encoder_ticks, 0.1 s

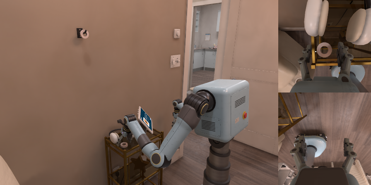R joints 29 0 86 0 -115 0, 495 -241 641, -11 0 -99, 0 -100 0, 104. L joints 18 28 108 -151 93 6, 525 363 723, 40 -3 -91, -5 -100 1, 76. Torso joints 303. Camera -445 1075 1451, 71 -64 -29, -67 -74 -1
2384,2049,3024,2050,741,2048,104,2254,2368,3277,333,3108,2119,76,303

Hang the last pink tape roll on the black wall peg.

2384,2049,3024,2050,741,2048,104,2250,2365,3272,329,3099,2115,76,303
